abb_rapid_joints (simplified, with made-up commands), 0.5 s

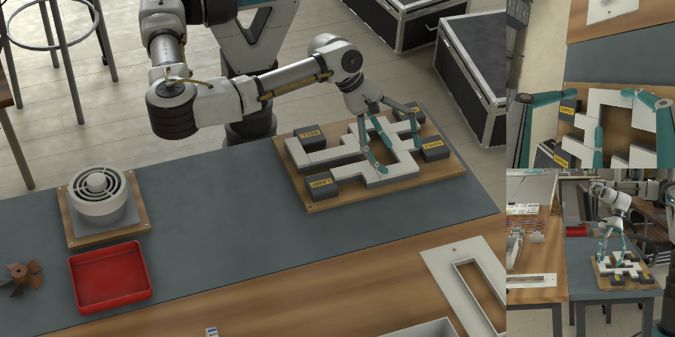R joints 98 13 -87 112 -112 65 42, 437 237 85, 30 51 -80, -36 -72 -60, 92, tips 0 -33 200, 42 44 202, -45 44 202. Torso joints 276. Camera 1679 -414 1372, -69 17 -70, 27 96 -3
MoveAbsJ [97.9,13.0,-86.7,112.4,-111.8,65.5,41.8], v10, fine, tool0;
g_MoveTo 91.9;
Set_thumb [0.0,-33.3,199.7];
Set_index [42.1,44.1,201.6];
Set_middle [-44.6,44.3,201.5];
Set_torso [275.6];

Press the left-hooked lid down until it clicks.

MoveAbsJ [107.5,11.2,-82.0,115.0,-105.8,74.6,45.7], v200, fine, tool0;
g_MoveTo 70.8;
Set_thumb [0.0,-41.7,199.7];
Set_index [36.1,21.8,199.9];
Set_middle [-36.5,21.5,200.0];
Set_torso [278.1];
